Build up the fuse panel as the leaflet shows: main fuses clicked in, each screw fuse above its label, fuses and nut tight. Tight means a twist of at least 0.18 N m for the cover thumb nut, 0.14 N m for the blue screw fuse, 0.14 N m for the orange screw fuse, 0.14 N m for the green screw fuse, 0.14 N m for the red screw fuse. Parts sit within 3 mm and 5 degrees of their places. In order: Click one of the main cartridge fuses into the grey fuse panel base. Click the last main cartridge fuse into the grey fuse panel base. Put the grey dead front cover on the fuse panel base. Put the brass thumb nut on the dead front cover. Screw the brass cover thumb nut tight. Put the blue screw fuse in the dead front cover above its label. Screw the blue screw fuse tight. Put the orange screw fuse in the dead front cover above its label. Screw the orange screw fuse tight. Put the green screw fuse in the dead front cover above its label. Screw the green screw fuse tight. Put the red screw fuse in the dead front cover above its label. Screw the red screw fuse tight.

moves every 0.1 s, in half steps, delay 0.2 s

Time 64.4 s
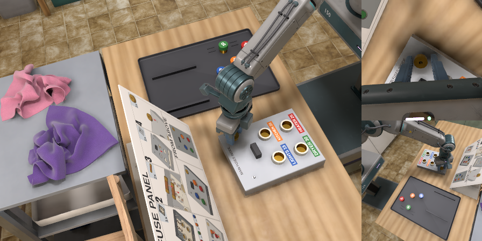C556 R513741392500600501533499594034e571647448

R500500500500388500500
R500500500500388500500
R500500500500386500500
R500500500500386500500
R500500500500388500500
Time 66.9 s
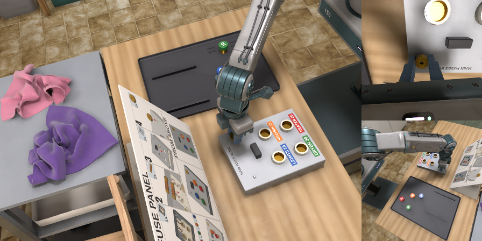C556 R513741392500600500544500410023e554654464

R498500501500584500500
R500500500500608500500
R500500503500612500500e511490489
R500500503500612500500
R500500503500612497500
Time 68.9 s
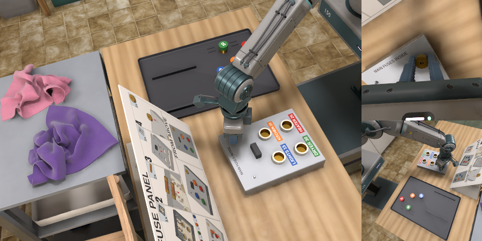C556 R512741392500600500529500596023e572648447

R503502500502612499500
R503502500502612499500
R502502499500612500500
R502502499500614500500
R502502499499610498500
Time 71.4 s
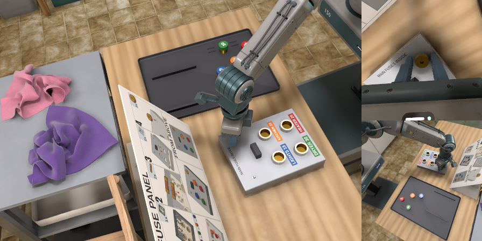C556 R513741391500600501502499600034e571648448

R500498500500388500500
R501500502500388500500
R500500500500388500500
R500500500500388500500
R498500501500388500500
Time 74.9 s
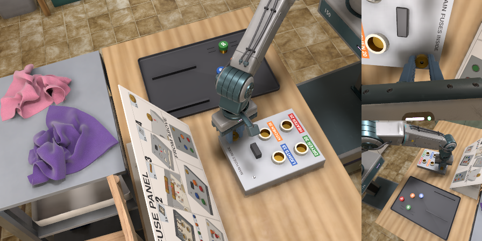C556 R512741391500600500406500466023e561650457

R501500502502612499500
R501500502502614499500
R501500502500614497500
R503500500499612498500
R503500500500612500500
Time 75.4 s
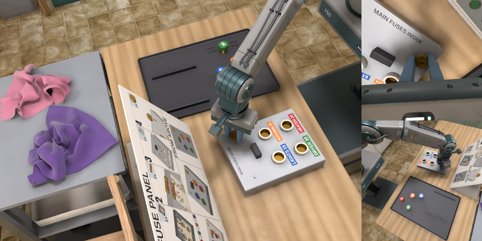C556 R512741391500600501424500565023e566648452

R503500500502612499500
R503500500500612497500e513500487
R503500500499612498500
R503500500500612500500
R503500500500612500500
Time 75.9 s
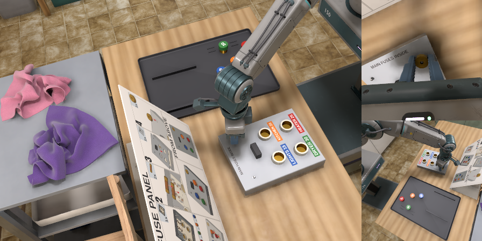C556 R512741392500600500519500598023e571648448

R503500500500612500500
R503500500499612498500
R503500500500612497500
R503500500502614499500
R502500499502614499500
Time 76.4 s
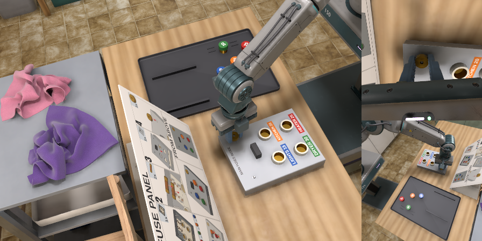C556 R512741392500600500595500532023e576649443

R502500499500594500500
R502500499500550500500
R502500499500516500500
hold
hold
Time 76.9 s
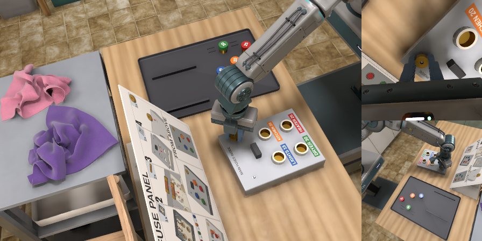C556 R512741392500600501594500467023e579650439

R502500499500498500515
R502500499500498500511
hold
hold
R498500501500482500500
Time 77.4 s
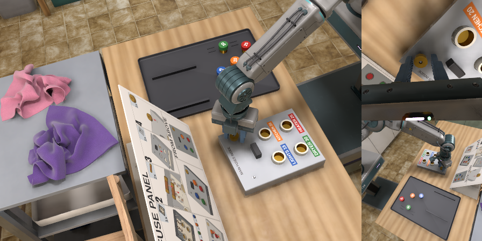C556 R513741391500600501594500467034e579650439

R498500501500438500500
R498500501500402500500
R500498500500390500500
R500498500500388500500
R501498502500388500500
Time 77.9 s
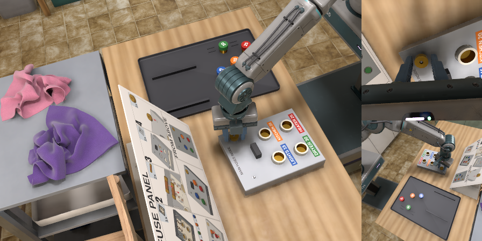C556 R513741391500600501596499528034e576649442

R501500502500388500500
R500500500500388500500
R500500500500388500500
R500500500500388500500
R500500500500388500500
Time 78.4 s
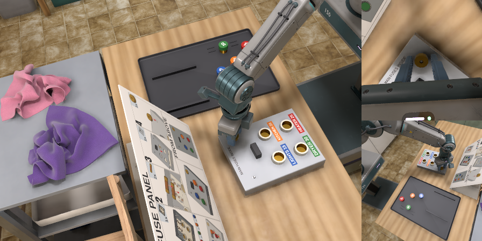C556 R513741391500600501523499597034e572648447

R500500500500388500500
R500500500500388500500
R500500500500388500500
R500500500500386500500
R500500500500386500500
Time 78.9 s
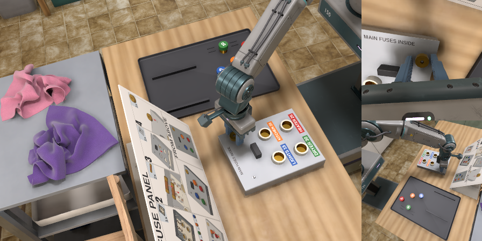C556 R513741391500600501427500568034e566648452

R500500503500388500500
R498500501500388500500
R500498500500388500500
R500498500500388500500
R501500502500388500500
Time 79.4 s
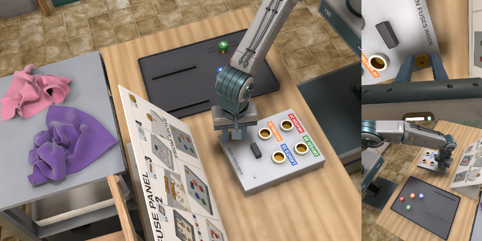C556 R513741391501600501405501469034e561650457

R500500500500388500500
R500500500500388500500
R500500500498388501500
R500500500498388501500
R500500500500388500500
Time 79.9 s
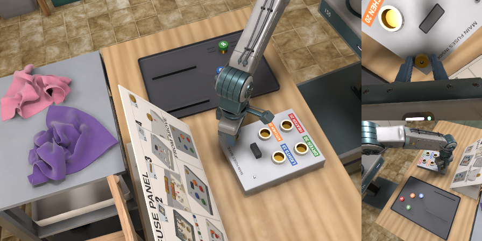C556 R513741391500600501480501402034e557653462

R500500500500404500500e482518516
R500500500500448500500
hold
hold
hold
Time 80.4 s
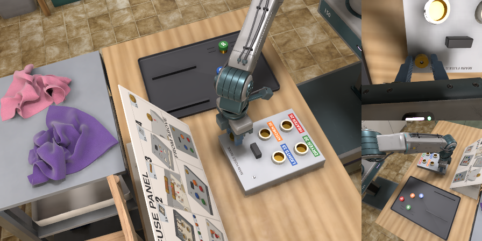C556 R513741391501600501544500410034e554656464

R500500503500500500466
hold
hold
hold
R500500500500518500500
R500500500500562500500
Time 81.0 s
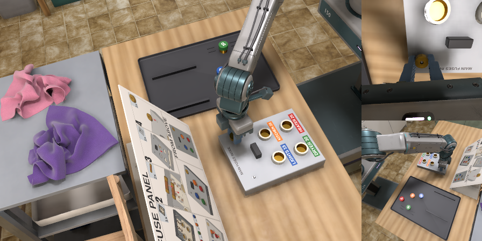C556 R513741392500600501544501410023e554655465

R500500500500598500500
R500500500500610500500
R500500500500612500500
R500500500500612500500
R500500500500612500500
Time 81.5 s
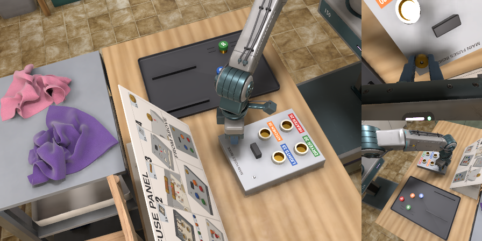C556 R513741391500600501473501404023e557653461

R501500502500612500500
R501500502500612500500
R501498502500612500500
R501498502502612499500
R501498502502614499500
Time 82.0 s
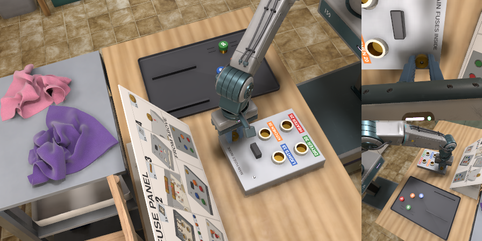C556 R512741391500600500403500475023e562650457

R501498502500614500500
R501498502500612500500
R501498502499612498500
R503498500499612498500
R503500500500612497500
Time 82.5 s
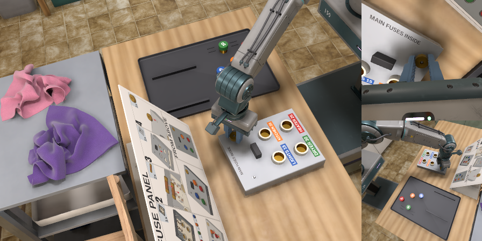C556 R512741391500600500431500573023e567648452

R503500500500612497500
R503500500500612500500
R503500500500612500500
R503500500502612499500
R503500500500612497500
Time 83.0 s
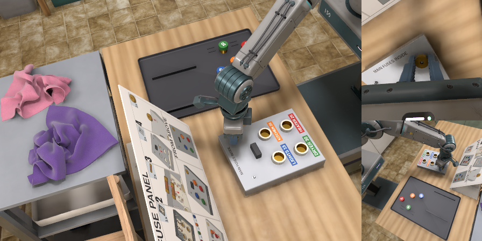C556 R512741392500600500529500596023e572648446

R503500500500612500500
R503500500500612500500
R502500499500614500500
R502500499500614500500
R502500499500594500500
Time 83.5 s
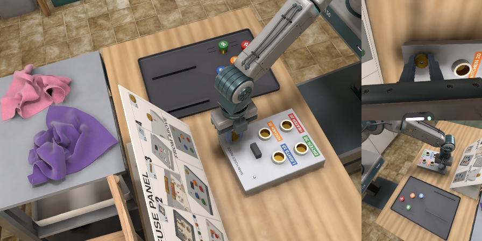C556 R512741392500600501598500521023e577650441

R502500499500550500500
R502500499500516500500
hold
hold
R502500499499498498515
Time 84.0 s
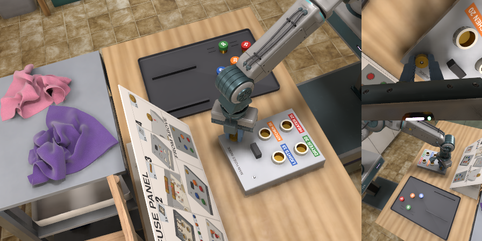C556 R512741392500600501594500467023e580650439

R502500499499498498511
R500498500500498500500
hold
R498500501500482500500
R498500501500438500500
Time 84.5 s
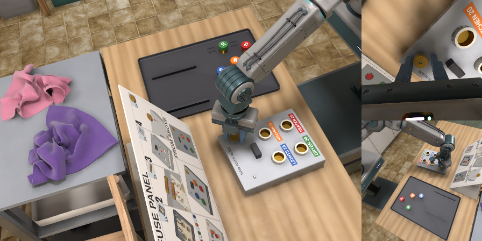C556 R513741391500600500594500467034e580650439

R498500501500402500500
R500498500500390500500
R500500500500388500500
R500500500500388500500
R501500502500388500500
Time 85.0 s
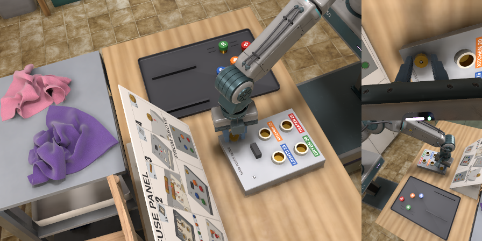C556 R513741391501600501592499538034e576649443

R501500502498388501500
R500500500498388501500
R500498500500388500500
R500498500500388500500
R500500500500388500500
